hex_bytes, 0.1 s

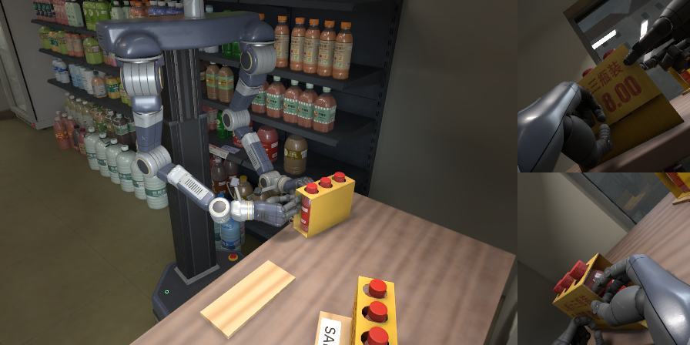R 119 628 961, 80 -1 60, 60 -3 -80, 4, tips 18 35 125, 28 57 126, 5 52 124, -10 43 55, -22 42 51. L 187 687 1027, 58 40 -71, -26 91 31, 0, tips 18 -37 106, 19 -57 108, 6 -43 74, -10 -40 66, -22 -39 60. Base. Camera 735, 0 48 88, 100 -1 0

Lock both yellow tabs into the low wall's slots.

7FD7F67AF80D7E9837DB87F68178017F97F380080D82780280080080080080D8007F883A789800800800FFF800800800800800800800800800800800800800800800800800800
